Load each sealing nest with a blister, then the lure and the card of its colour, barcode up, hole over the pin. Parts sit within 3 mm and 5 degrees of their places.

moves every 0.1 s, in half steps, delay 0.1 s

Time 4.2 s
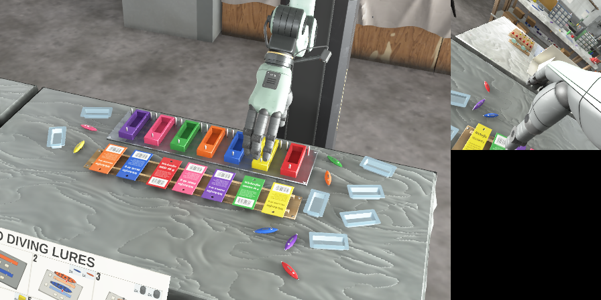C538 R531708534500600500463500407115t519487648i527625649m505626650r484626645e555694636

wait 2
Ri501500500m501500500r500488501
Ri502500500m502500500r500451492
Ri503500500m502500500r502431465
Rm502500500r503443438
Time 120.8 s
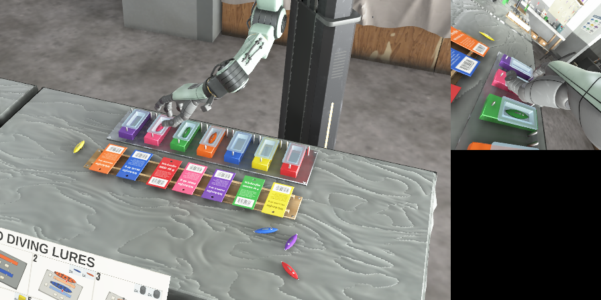C538 R474764622488599508418486555041t584602603i529663624m505661641r479635642e538709685

Rt493512490i504504496m500506495
Rt495498505i503493507m500473516r501492506
Rt492486516i503482515m500405515r503441523
Rt482478522i502470522m501379466r507390495
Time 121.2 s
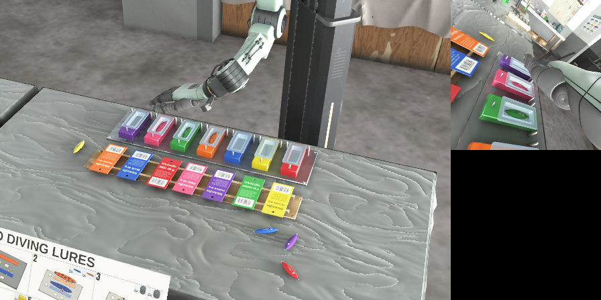C538 R474764622488599508418486555020t571620593i535664624m506656643r479659630e538709685

Rt475477517i502477515m501414433r507399444
Rt479485510m501471444r507446432
Rt488494502i500491504
Rt495497501m500500492r500500489
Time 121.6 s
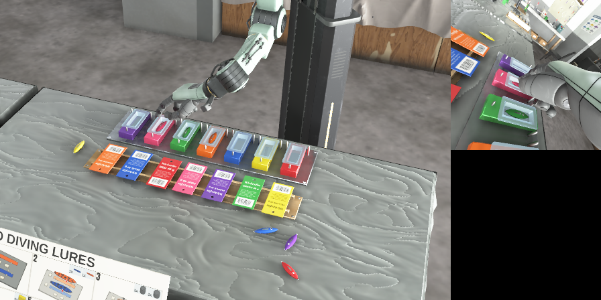C538 R474764622488599508418486555000t543595614i538637643m507547585r487544581e538709685

Rt500498500m500501494r500501493
R499506496r500502495
R494514489498500500500t500499500
R492518488
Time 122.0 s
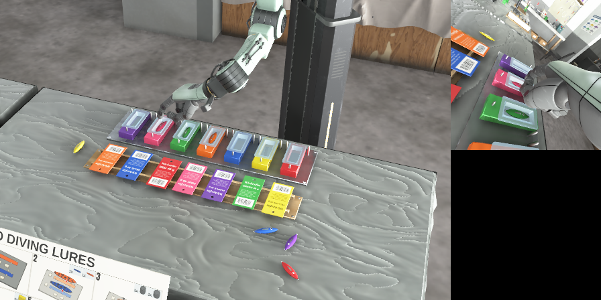C538 R474765622488599508418486555000t542593614i537632645m507548578r487545571e538709684

R495518493
R498518498
R500520500
R500518500
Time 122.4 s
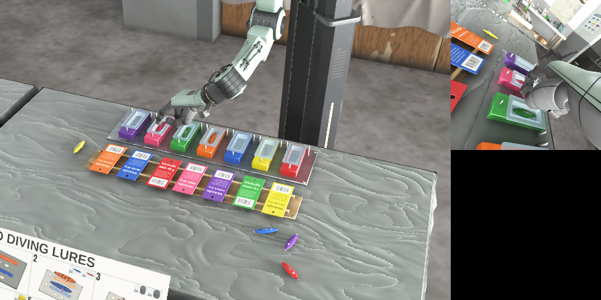C538 R473768620489599508418486555000t541593614i537632645m507548578r487546571e537709683

R500512500
R500508500
R500504500
hold
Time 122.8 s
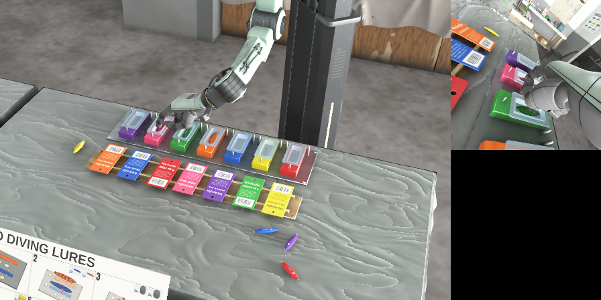C538 R473771620488599507418486555000t541593614i537632645m507548578r487546571e537709683

R502502498i499499501
R503502494
R503502494
R503500496
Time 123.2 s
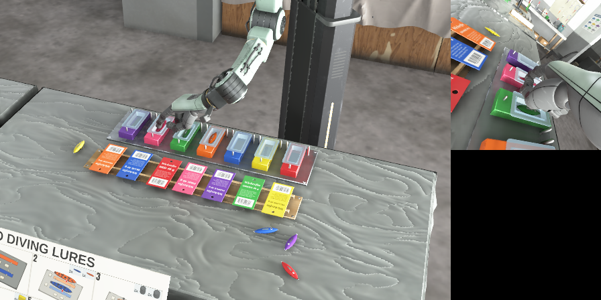C538 R473771620488599508418486555000t541593614i537634645m507548578r487546571e537710683

Ri500497501
R500498498
R500494500i500497501
R500486500i500497501
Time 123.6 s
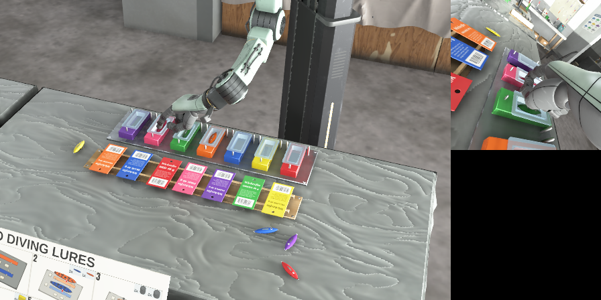C538 R474771619488599507418486555000t541593614i537632645m507548578r487546571e537710682

R500478500i500499500
R500476508499500496500i500501500
R501478525494500491500
R501480537490500486500
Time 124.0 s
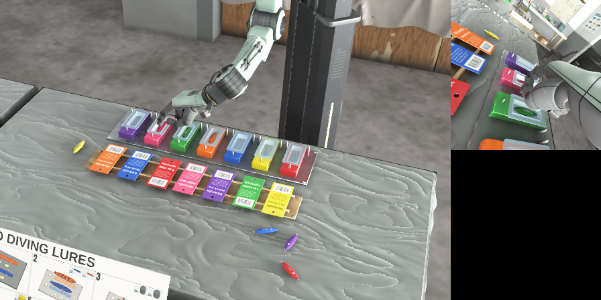C538 R474766621491599506417489555000t541593614i537631646m507548578r487546571e538709685

R502480545489500484500
R502480545489500484500
R503482539490500486500
R503486527494500491500
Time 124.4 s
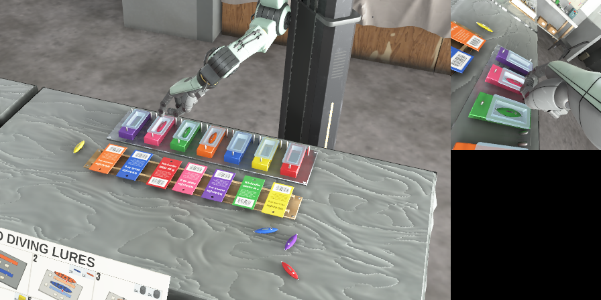C538 R475762630503600498417504556000t541593614i537632646m507548578r487546571e544708693

R502494513
hold
hold
hold
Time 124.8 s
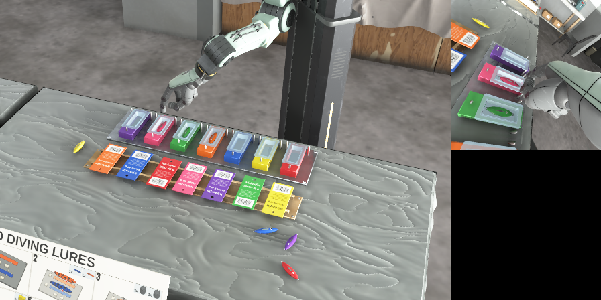C538 R475761632506600496417507555000t541593614i537632646m507548578r487546571e545708694

R502510488506500509500
R506520479513500519500
R507524473516500523500
R507524473514500521500
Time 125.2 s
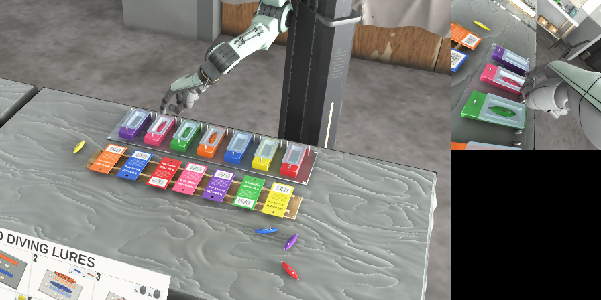C538 R476764629496600502417496556000t541593614i537632646m507548578r487546571e541709692

R505522483508500512500
R503520496
R500520502500500500500
R500520502
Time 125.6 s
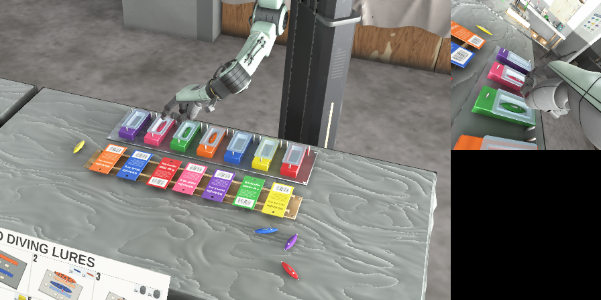C538 R476768627489599508418486555000t541593614i537632646m507548578r487546571e540709690

R500516500
R500510498
Ri500501499
R500502500
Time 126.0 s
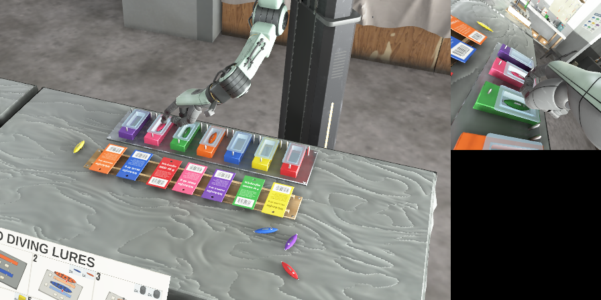C538 R476771627488599508418486555000t541593614i537632645m507548578r487546571e539709689

Ri501499500
R496502499
hold
R498500500
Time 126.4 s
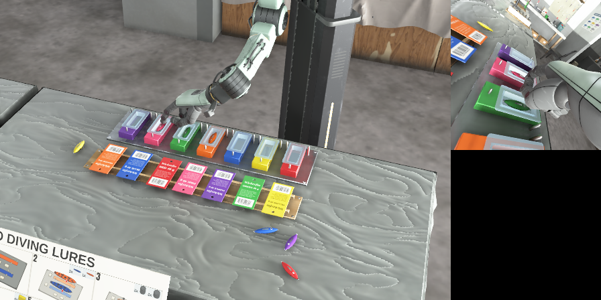C538 R476772627488599508418486555000t541593614i537633645m507548578r487546571e539709689

R498500500i500498501
hold
R500496500
R500490500
R500482500
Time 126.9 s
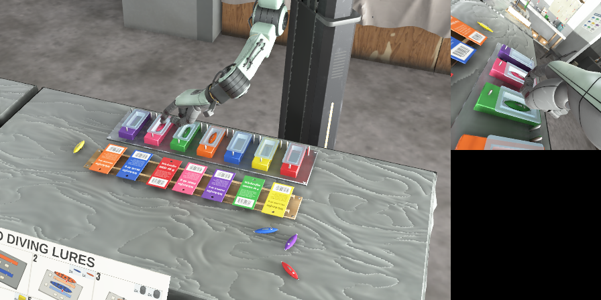C538 R476771627488599508418486555000t541593614i537631645m507548578r487546571e539709689

R500476502
R498476508497500493500i500501500
R497480514492500488500
R497480518489500486500
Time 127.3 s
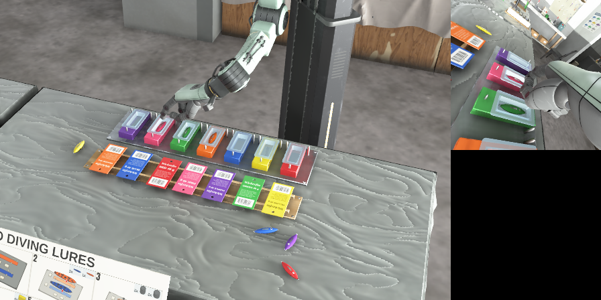C538 R476767627490599507417488555000t541593614i537631645m507548578r487546571e540709690

R496478520489500484500
R496480520489500484500
R497484518492500486500
R498490510495500493500
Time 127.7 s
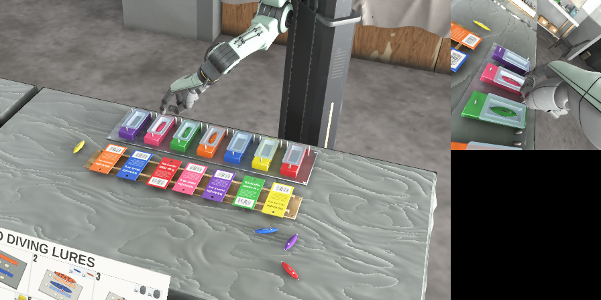C538 R475762631504600497417505555000t541593614i537632645m507548578r487546571e545708694

hold
hold
hold
R497508481505500507500
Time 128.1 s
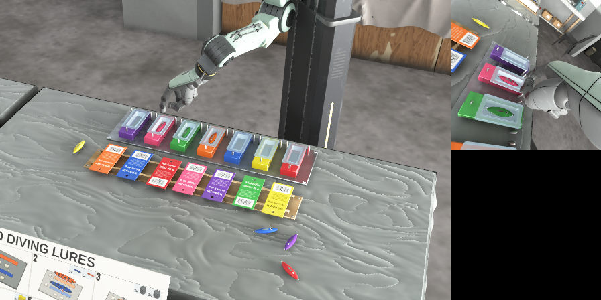C538 R475761632506600496417507555000t541593614i537632645m507548578r487546571e545708694

R495514464510500512500
R494516456511500514500
R495516454509500516500
R494514456509500516500
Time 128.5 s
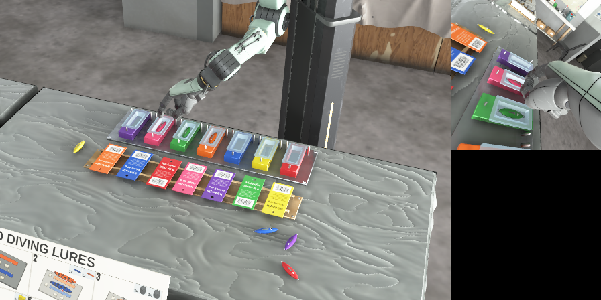C538 R474764625496600502417496556000t541593614i537632645m507548578r487546571e541709689

R495514462510500514500
R496516477
R497518493
R500520502
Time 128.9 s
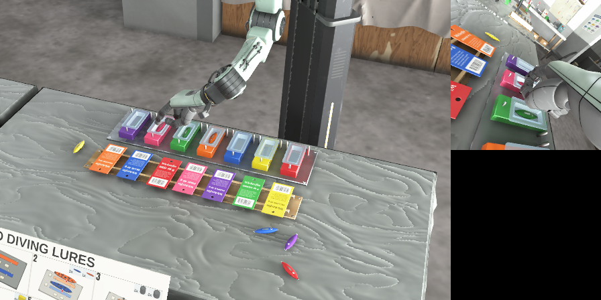C538 R472768618489599508418486555000t541593614i537632645m507548578r487546571e537710681

R502520502
R500516500
R500512500
Ri500501499
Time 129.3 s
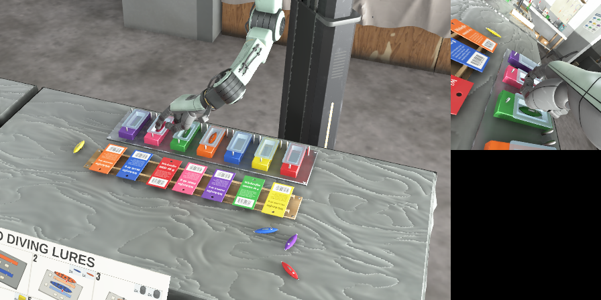C538 R473771619489599507418486555000t541593614i537633645m507548578r487546571e537710681

R500502500500500500500
R500502500i500499500
R502500498
Ri499498501
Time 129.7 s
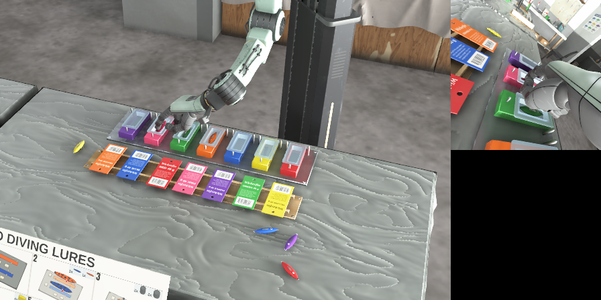C538 R473771618488599508418486555000t541593614i537633644m507548578r487546571e537710681

R502502498
Ri499497501
R500500500i500497501
R500496500i500497501
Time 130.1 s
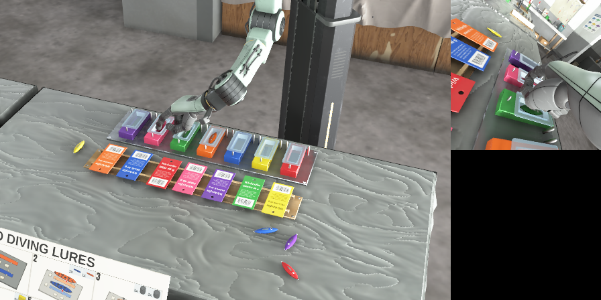C538 R473771618488599508418486555000t541593614i537632645m507548578r487546571e536710681

R500490500
R500482500
R499474504i500501500
R503476519497500495500
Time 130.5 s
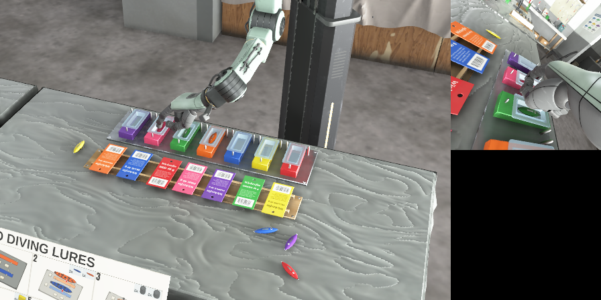C538 R473768618489599507418486555000t541593614i537631645m507548578r487546571e537710682

R504480533492500488500
R504480545489500484500
R505478550489500484500
R505480546491500484500
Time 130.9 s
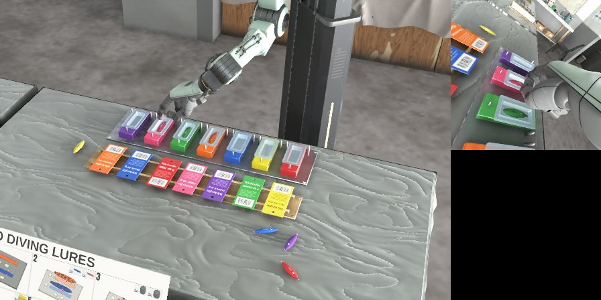C538 R474763627499600500417500556000t541593614i537632645m507548578r487546571e542709690

R505484536492500486500
R502490521495500493500
hold
hold
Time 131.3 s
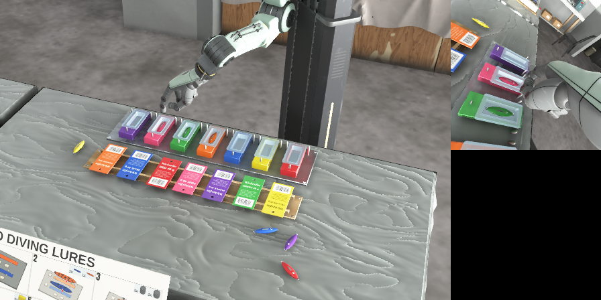C538 R475761632506600496417507555000t541593614i537632645m507548578r487546571e545708694

hold
R500494500
R500486500
R500482500
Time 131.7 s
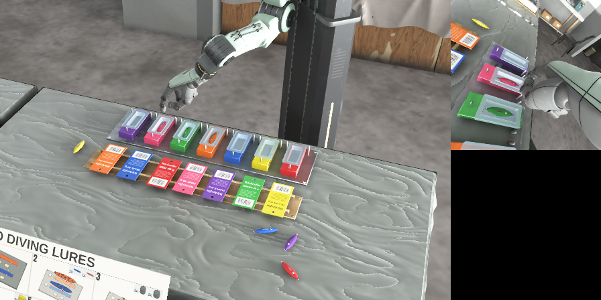C538 R475759632506600496417507556000t541593614i537632645m507548578r487546571e545708694

R500482500
R500488500
hold
hold
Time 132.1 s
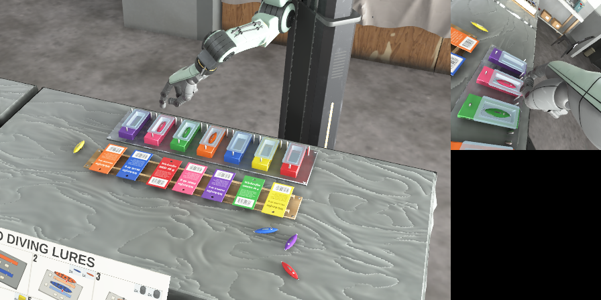C538 R475757632506600496417507555000t541593614i537632645m507548578r487546571e545708694

hold
B500500502
B500500506
B501500513
B502500521
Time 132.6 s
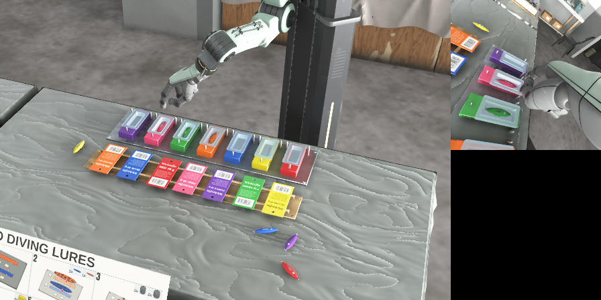C538 R476757631506600496416507554000t541593614i537632645m507548578r487546571e545708693

B502500528
B502500534
R500500498 B503500540
B503500546
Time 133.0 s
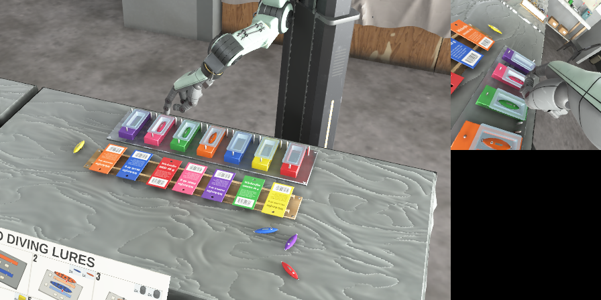C538 R481757624506600497412507547000t541593614i537632645m507548578r487546571e543708693

B504500551
B504500555
B504500559
B504500562
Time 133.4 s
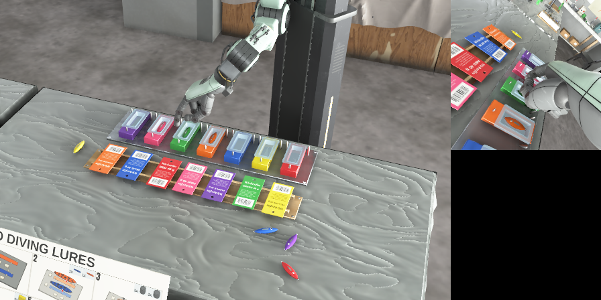C538 R492757610507600498405507530000t541593614i537632645m507548578r487546571e541708689

B505500564
B505500566
B504500567
B504500568
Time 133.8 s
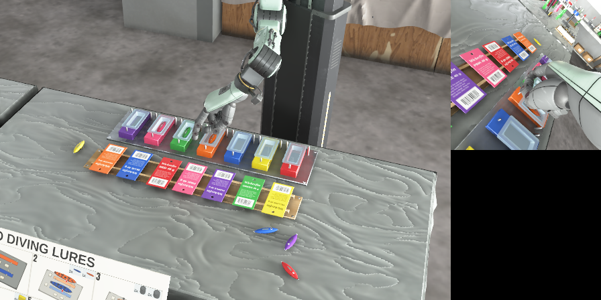C538 R507757598507600499401507510000t541593614i537632645m507548578r487546571e539708685

R502500501 B505500567
B505500566
B505500564
B504500561
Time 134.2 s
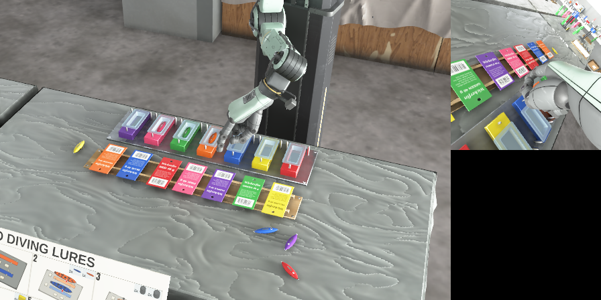C538 R522757591507600500401507492000t541593614i537632645m507548578r487546571e538708682

B504500557
B504500553
B504500549
B503500544
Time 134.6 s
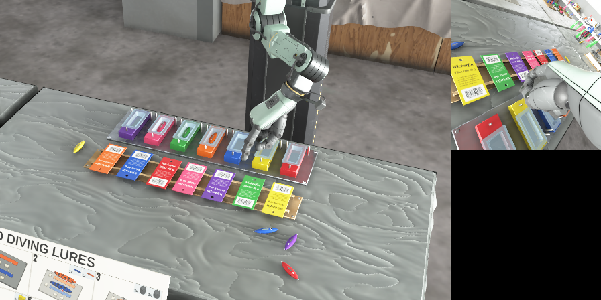C538 R537757586507600502403507475000t541593614i537632645m507548578r487546571e537708679

B503500538
B502500531
B502500525
B501500518
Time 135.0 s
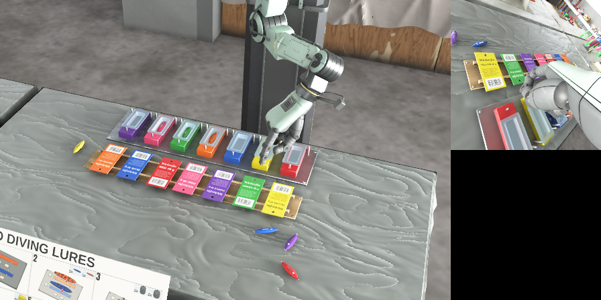C538 R548757584506600502407507464000t541593614i537632645m507548578r487546571e537708676

R497500499 B501500511
hold
hold
hold
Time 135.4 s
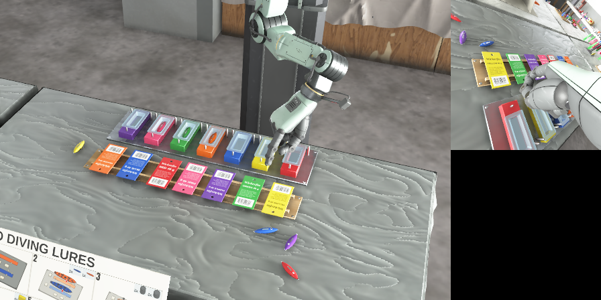C538 R550757583506600503408507462000t541593614i537632645m507548578r487546571e537708675

Rt500498502i499500500 B500500500
Rt499481519i495499501m500501502
Rt493451534i490496502m501502506r500500503
Rt484422532i486494503m501501507r500501505
Rt483425516i489495502m501503509r500502507
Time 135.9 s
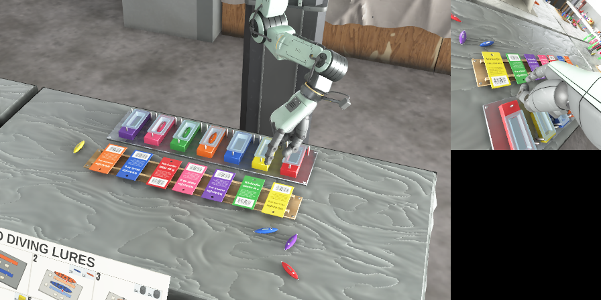C538 R550757583506600503408507462011t537560642i529629647m508550582r487546573e537708675

Rt486446500
Rt492470495m500502504r500502504
hold
hold
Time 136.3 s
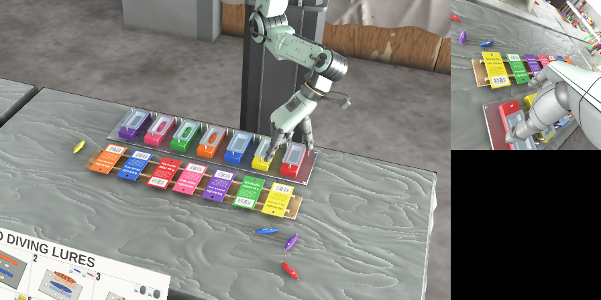C538 R550757583506600503408507462079t520490649i520626648m508552589r487548579e537708675

R495500489500492500500t500506501i500496501
R491500473501482502500t500511501i499493502
R483502451499468503500t500512500i499491501
R475504430497454503500t500511500i500490501
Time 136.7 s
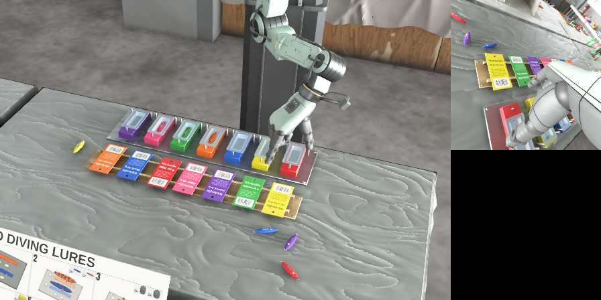C538 R549757579505600504412506453070t520497649i519620650m508552590r487549580e539708674

R470502417495448504500t500510500i500490500
R468500414495444504500t500509499i500491500
R469502416494444502500t500509494i500490499
R470502419493446503500t501511486i500490493
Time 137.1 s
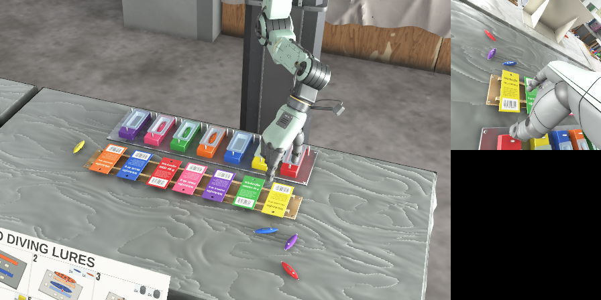C538 R542758561502600504438504422050t520510648i519606650m508552590r487549580e543709669

R472502423493448503500t502510484i501490488
R473508425493450503500t502506488i502491484
R473516427494452500500t501506493i502492487
R472520429494452500500t501507497i502491493
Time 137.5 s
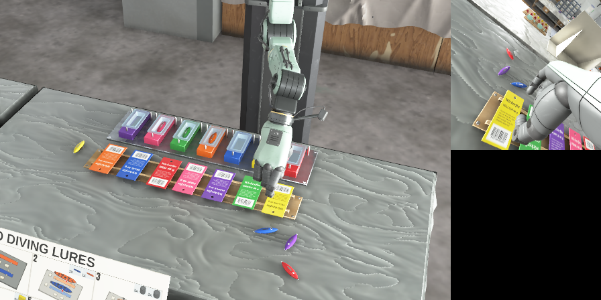C538 R536759544500600500472500404030t522522631i521591634m508552590r487549580e544710658

R472530429494454500500t500504498i501491498
R474544433494456500500t500505500i500497500
R477548440493460499500t500501501
R483538455495472498500t500499499i500496499m500500499r500500498
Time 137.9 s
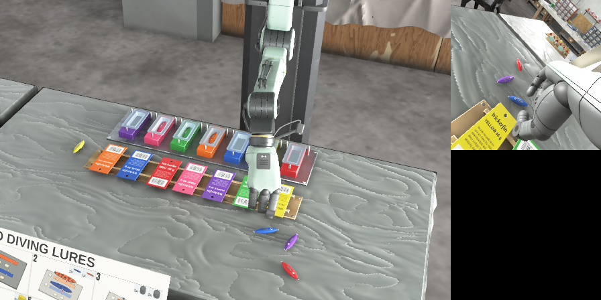C538 R530767529500600497507497400020t522529629i523583630m508552590r487549580e541708643

R489524474497482499500t500500499i500498500m500501500r499500500
R496510491t500503499
R499502498t500502500i500499500m500500499r499500500
Rt500500501i500499500m500499500r501500500
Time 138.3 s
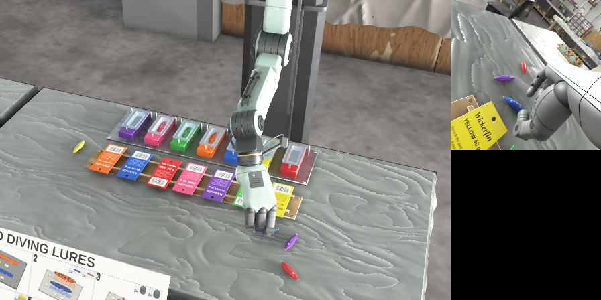C538 R528772524501600495518495402018t522529628i523581630m508553589r486549580e539707638

Rt500500501r501500500
R502504499498502501500t500502500i500501500m500500501
R501510497498504501500
R500516500500506500500
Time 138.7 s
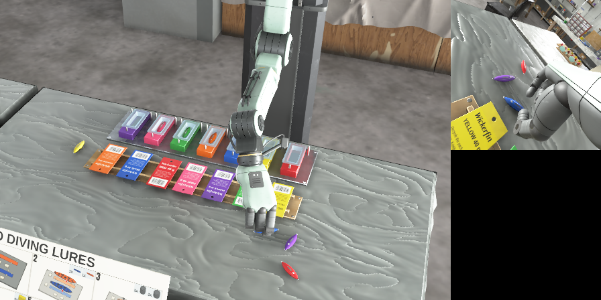C538 R528772524501600495517495402016t522531629i523581630m508552589r487549580e539707639

R500520500
R500522500
R499518498
R500512500
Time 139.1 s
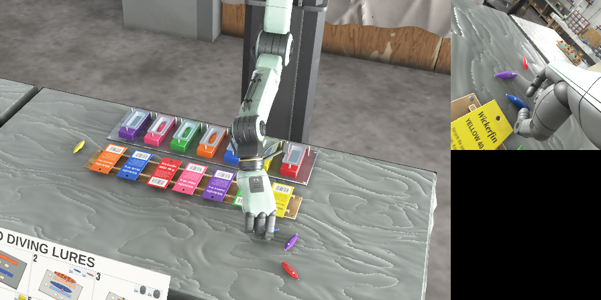C538 R528777524501600495515495401016t522532629i523581630m508552590r487549580e539707638

hold
hold
R500500500
hold
Rt500502500i500497500
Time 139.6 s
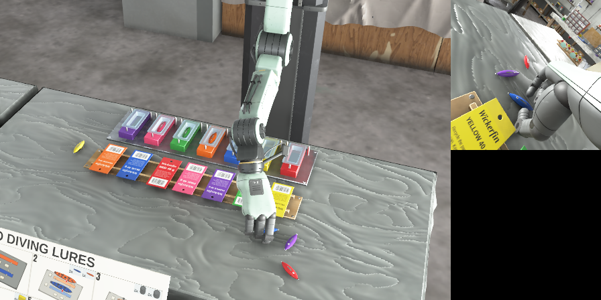C538 R528778524501600495515495401016t522532629i523581630m508552590r487549580e539707638

R498500501500502500500t500504500i500495500
Rt500504500
R500500500t500503500i501495500
Rt500502500i501495500
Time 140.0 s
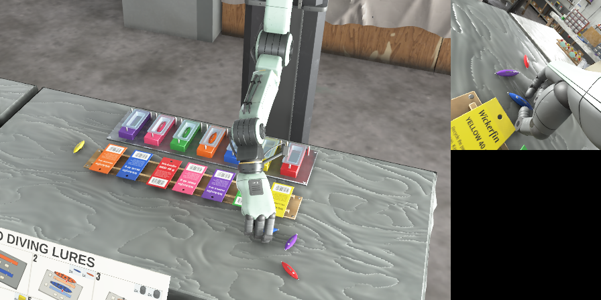C538 R528778524501600495514495401009t522536629i524576630m508552590r487549580e539707638

Rt500502500i501495500
Rt500502500i500495500
Rt500503500i500495500
Rt500503500i501495500
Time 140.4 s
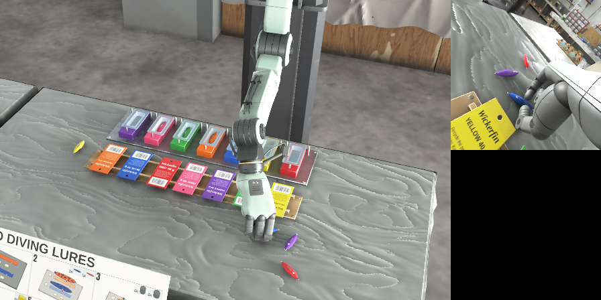C538 R528778524501600495514495401004t522538629i524570631m508552590r487549580e539707638

Rt500500499i500499499m500500499
Rt500502498i500498498m500500496r500500497
Rr500500496
Rt501504499i501496499m500500496
